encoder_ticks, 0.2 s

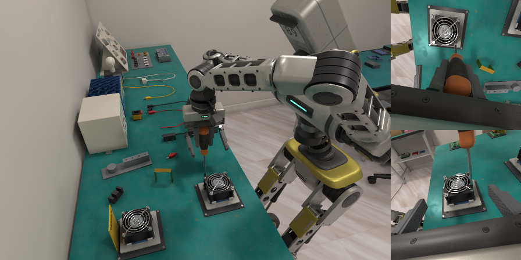R joints 87 68 -103 121 -33 29 -75, 382 -81 126, 11 92 -38, 99 -12 0, 110. L joints 136 1 -124 80 -37 75 134, 427 -22 220, 0 1 -100, 97 -24 0, 29. Torso joints 368. Base. Camera 649 517 694, -28 -76 -59, -93 37 -3
3038,2818,880,3429,1676,2373,1197,110,3597,2054,634,2963,1629,2903,3570,29,368,0,0,2048

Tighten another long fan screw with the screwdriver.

3038,2818,881,3428,1676,2373,1197,110,3555,2083,695,2971,1558,2930,3299,0,367,0,0,2048
